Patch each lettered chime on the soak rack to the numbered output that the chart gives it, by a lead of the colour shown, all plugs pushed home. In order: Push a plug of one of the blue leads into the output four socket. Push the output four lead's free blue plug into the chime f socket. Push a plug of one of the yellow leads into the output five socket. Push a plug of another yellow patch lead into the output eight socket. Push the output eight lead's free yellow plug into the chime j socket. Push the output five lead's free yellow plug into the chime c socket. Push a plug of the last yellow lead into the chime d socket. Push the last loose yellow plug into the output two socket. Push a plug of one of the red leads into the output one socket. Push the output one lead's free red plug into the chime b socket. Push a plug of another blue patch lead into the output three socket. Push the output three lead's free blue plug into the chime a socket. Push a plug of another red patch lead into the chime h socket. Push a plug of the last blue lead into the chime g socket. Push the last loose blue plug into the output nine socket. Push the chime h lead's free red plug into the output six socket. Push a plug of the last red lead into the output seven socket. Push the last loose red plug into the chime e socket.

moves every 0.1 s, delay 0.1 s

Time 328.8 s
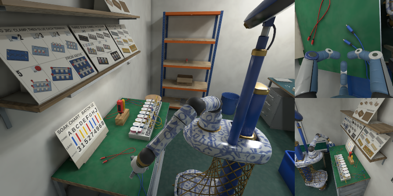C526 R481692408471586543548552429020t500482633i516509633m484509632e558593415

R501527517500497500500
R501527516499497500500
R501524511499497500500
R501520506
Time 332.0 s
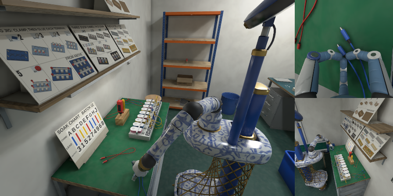C526 R481706415469586541552551431006t500487631i513506631m494502630e555598415

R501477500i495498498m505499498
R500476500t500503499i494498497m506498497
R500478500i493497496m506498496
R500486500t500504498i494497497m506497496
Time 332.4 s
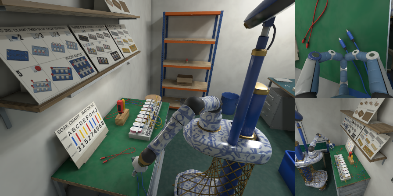C526 R481697415469586541552551431001t500489630i509505630m496502630e557591417

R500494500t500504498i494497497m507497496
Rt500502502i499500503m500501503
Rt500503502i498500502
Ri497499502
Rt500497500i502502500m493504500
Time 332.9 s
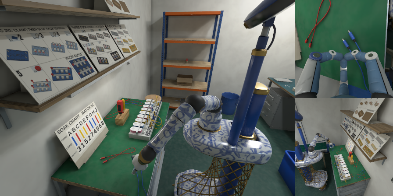C526 R481696415469586541552551432001t500491633i509505633m495503633e557590417

R500499500t500491500i507504499m489506499
R499499500i507504499
R499499500
hold
